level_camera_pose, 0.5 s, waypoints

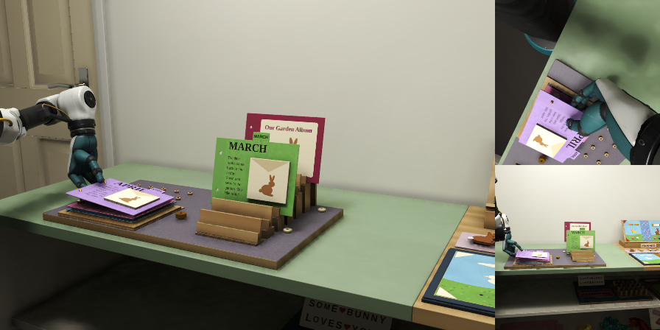R -366 339 1249, 60 56 -57, -52 82 24, 18, tips 16 18 124, 25 52 125, 8 49 124, -10 43 56, -21 38 54. Base. Camera 400, 0 23 97, 100 1 0
R408585562560556443448582524018t500500500i500500500m500500500r500500500l500500500 B500500500

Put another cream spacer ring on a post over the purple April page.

R404582565550563441443575532017l501500500
